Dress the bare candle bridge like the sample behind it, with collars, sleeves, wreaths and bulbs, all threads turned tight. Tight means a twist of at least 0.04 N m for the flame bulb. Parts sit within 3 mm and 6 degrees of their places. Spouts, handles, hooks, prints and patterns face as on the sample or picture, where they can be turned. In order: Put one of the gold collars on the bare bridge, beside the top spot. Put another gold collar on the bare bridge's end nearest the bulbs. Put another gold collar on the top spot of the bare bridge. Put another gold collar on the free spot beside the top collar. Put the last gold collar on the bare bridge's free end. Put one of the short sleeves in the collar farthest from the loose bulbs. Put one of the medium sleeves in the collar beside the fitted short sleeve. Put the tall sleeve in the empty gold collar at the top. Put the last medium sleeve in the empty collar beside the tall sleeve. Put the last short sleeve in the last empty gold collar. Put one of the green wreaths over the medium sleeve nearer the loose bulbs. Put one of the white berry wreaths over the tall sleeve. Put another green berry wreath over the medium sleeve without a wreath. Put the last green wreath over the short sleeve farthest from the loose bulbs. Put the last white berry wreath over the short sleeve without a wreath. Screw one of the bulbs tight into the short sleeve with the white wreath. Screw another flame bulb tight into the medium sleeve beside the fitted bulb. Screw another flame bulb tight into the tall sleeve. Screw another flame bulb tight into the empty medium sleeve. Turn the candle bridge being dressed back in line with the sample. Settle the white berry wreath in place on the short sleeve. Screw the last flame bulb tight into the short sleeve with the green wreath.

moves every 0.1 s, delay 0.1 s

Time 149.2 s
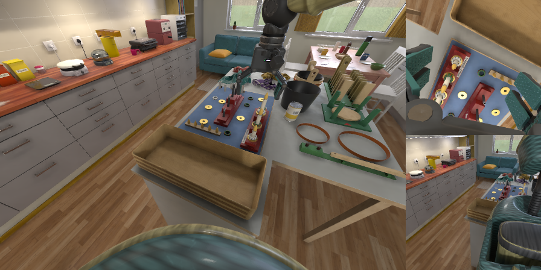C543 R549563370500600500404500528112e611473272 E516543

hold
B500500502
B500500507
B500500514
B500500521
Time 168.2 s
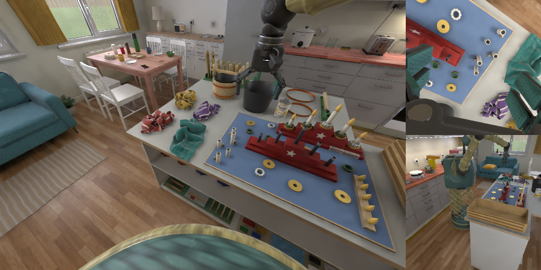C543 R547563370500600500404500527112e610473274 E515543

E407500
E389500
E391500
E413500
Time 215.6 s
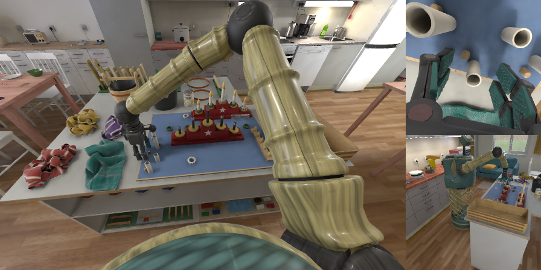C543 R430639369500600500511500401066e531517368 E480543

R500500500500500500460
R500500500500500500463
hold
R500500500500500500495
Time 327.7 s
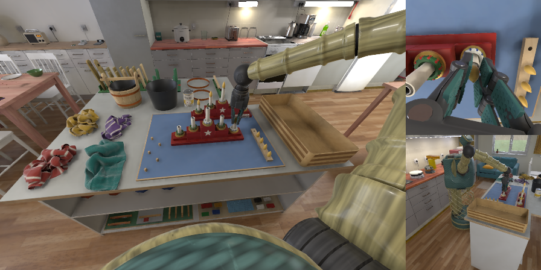C543 R545619408500600500597500474014e625507335 E480543

R499499499500551500500
R499499499500556500500e474473496
R499499499500558500500
R500499499500558500500
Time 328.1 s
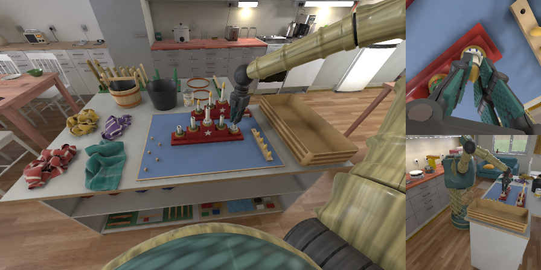C543 R546619408500600500558500418014e616498334 E480543

R500499499500558500500e464472494
R499499499500558500500
R500499499500558500500
R499499500500558500500
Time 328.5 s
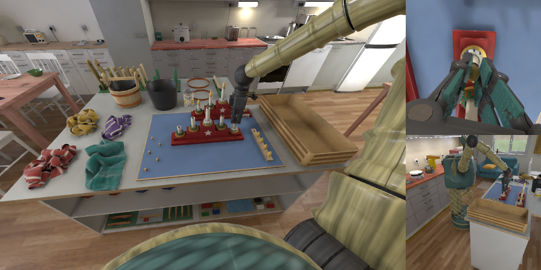C543 R545619408500600500475500403014e601486332 E480543

R499499500500558500500e453478495
R499499500500557500500
R500499500500558500500
R500499500500558500500
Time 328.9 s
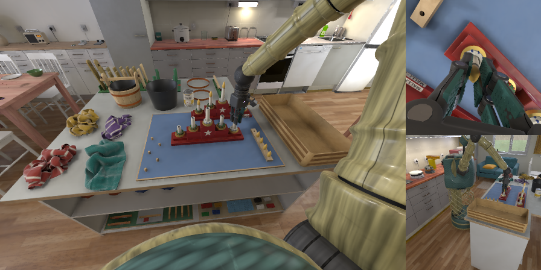C543 R545619408500600500410500456014e581476330 E480543

R500499500500557500500e451489496
R500499500500558500500
R500499500500558500500
R500499500500557500500e451497497
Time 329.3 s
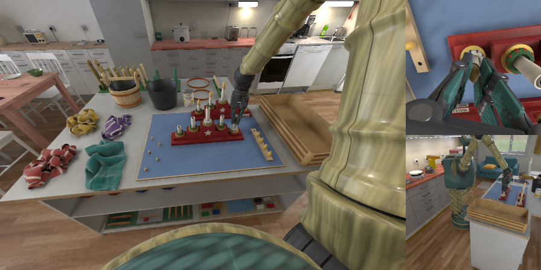C543 R545619408500600500408499540014e559471328 E480543

R500499500500557500500
R500499500500558500500
R500498500500557499500e450505498
R500498500500557499500
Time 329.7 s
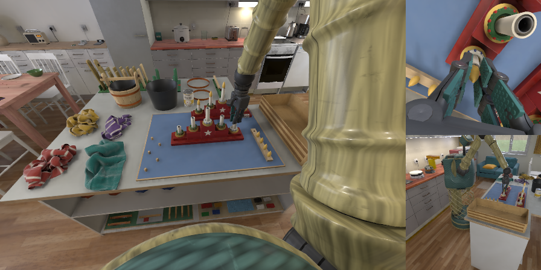C543 R545619408499600500471500596014e538471327 E480543

R500498500500558500500
R500498500500551500500
R500499500500543499500
R500499500500528499500
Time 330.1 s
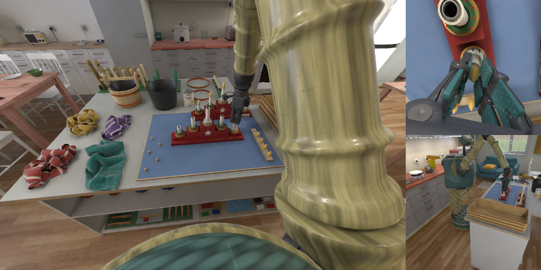C543 R545619408499600500549500587015e518476327 E480543

hold
hold
R500499500501501500490
hold
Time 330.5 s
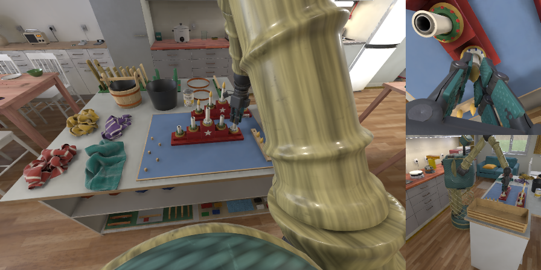C543 R545619408500600500568500573014e511478327 E480543

R500499500500500500500
R500499500500502500500
R500499500500505500500
R500499500500509500500
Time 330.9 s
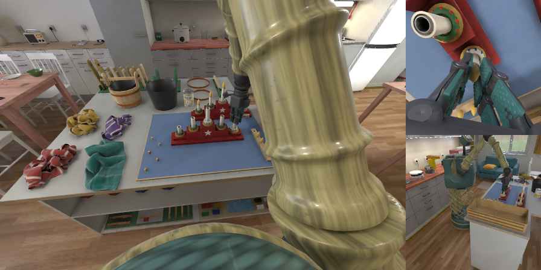C543 R545618408500600500570500572014e511478327 E480543

R500499500500512500500
R500499500500510500500
hold
hold
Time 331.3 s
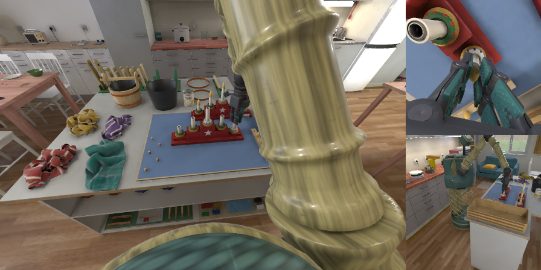C543 R545618408500600500577500564014e509479327 E480543

R500499499501502500519
hold
R500499500500502500500
hold
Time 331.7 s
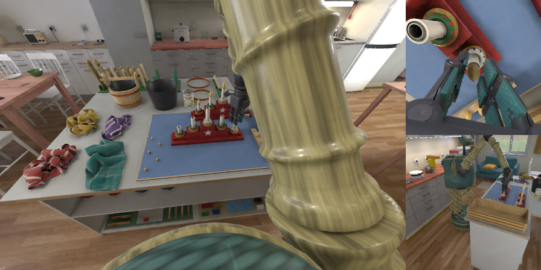C543 R545618408500600501578500563033e509479326 E480543

R499497500
R500488499
R501479499500497500500
R506472498500487500500
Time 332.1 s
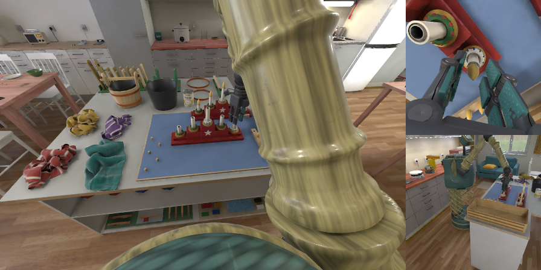C543 R545616408500600500579500562033e508479325 E480543

R512473498500476500500
R519482496500463500500
R522493495500454500500
R524500496500450500500e562485498
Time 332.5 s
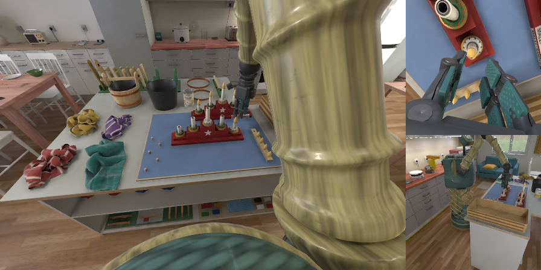C543 R550606407500600500553500585033e518471320 E480543

R525504496500449499500e565489500
R525507495500448499500
R525509495500447500500
R525511495500447500500
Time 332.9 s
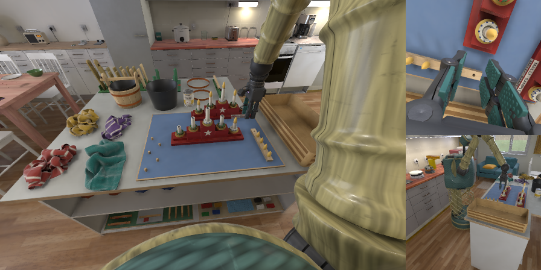C543 R561608405500600500480500598033e545466319 E480543

R525514495500448499500
R524517495500449499500
R523520496500450500500e561515504
R522526497500456500500e555519508
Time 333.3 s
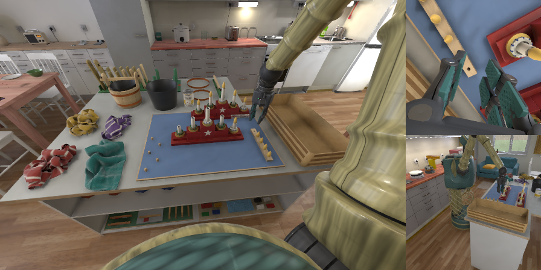C543 R572614403500600500417500555033e572468320 E480543

R517531497500465499500e541520512
R509528498500479499500e522516513
R503519498500491500500
R500508499
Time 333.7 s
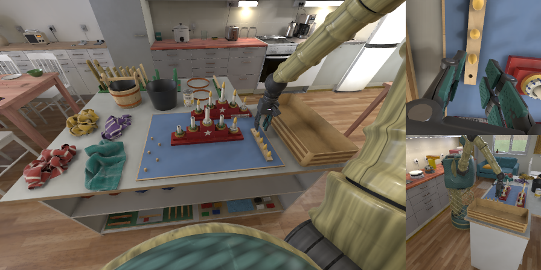C543 R579626402500600500400500507033e590476324 E480543

hold
hold
hold
R500500499
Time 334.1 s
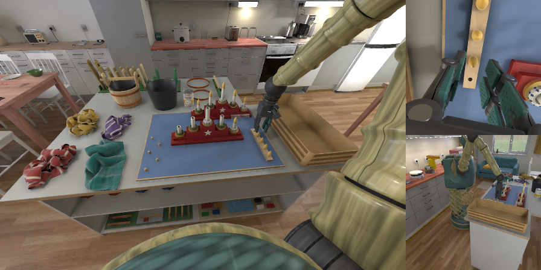C543 R579628402500600500400500504033e591477326 E480543

Re512503498
Re524507496
Re529510495
R499499500e530511495
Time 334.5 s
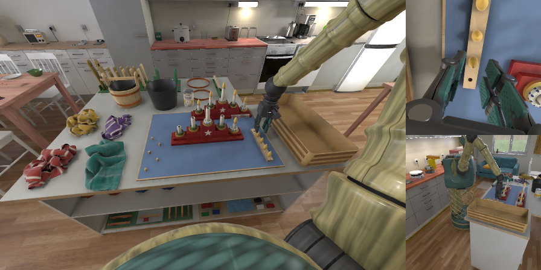C543 R580628401500600500400500505033e596479325 E480543

Re530512495
Re530514495
Re532516495
Re532518495
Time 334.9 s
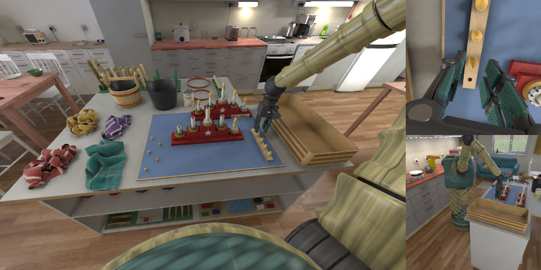C543 R579628401500600500400500505033e609484323 E480543

R500500500e532519496
Re533521495
Re533523495
Re532526495
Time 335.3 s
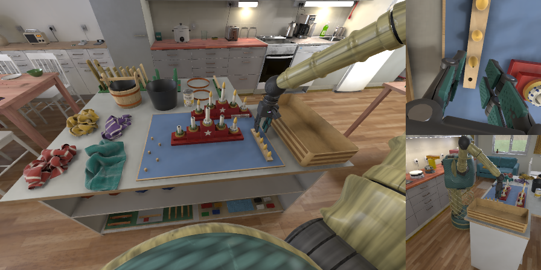C543 R579628402500600500400500505033e622492321 E480543

R500499500e532527496
Re531529496
Re530531497
Re529534497
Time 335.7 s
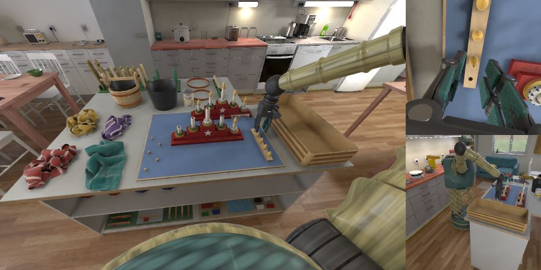C543 R579628402500600500400500505033e636504319 E480543

Re528535497
Re527537497
Re524537498
Re520534499
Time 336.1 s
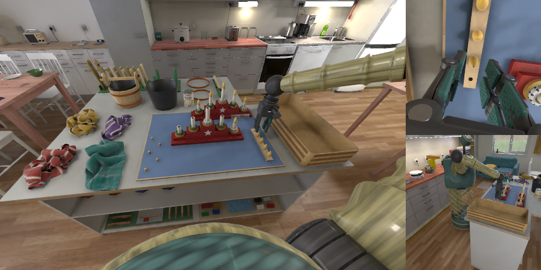C543 R579628402500600500400500505033e648519318 E480543

hold
Re503506500
hold
hold
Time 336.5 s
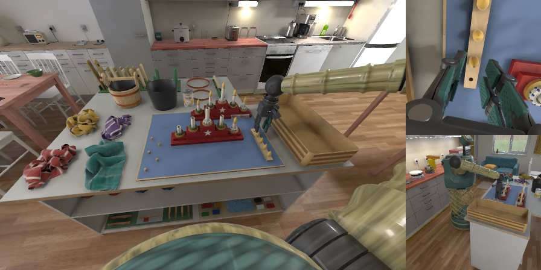C543 R579629402500600500400500505033e653528317 E480543

hold
R500507499
R500514499e499505505
R499520500e499507507
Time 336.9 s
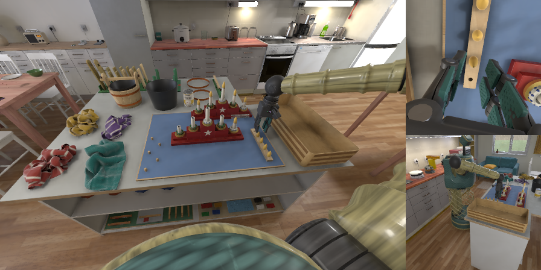C543 R579629401500600500400500505033e654528318 E480543

R499522500e499507508
R500519499e498506507
R500513500e500505504
R499506500e500503502
